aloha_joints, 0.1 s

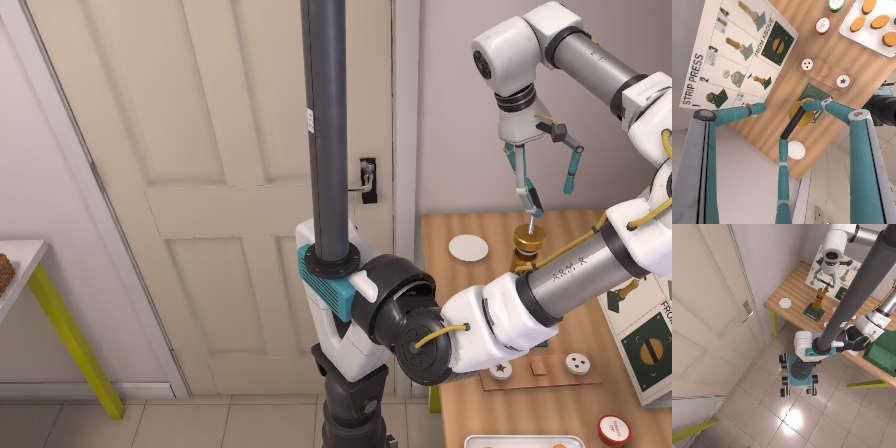R joints 148 33 -101 109 -61 102 109, 387 -99 348, 29 -22 -93, -73 58 -36, 65, tips 0 -37 199, 35 19 200, -35 19 200. Torso joints 326. Base. Camera -338 -556 985, 40 65 -65, 81 -58 -7
[2.575, 0.567, -1.761, 1.894, -1.072, 1.783, 1.900, 0.37, 0.000, -0.037, 0.199, 0.035, 0.019, 0.200, -0.035, 0.019, 0.200, 0.326, 0.000, 0.000, 0.000]

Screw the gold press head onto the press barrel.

[2.572, 0.569, -1.762, 1.901, -1.073, 1.778, 1.906, 0.29, 0.000, -0.037, 0.199, -0.005, 0.012, 0.190, 0.006, 0.011, 0.189, 0.326, 0.000, 0.000, 0.000]
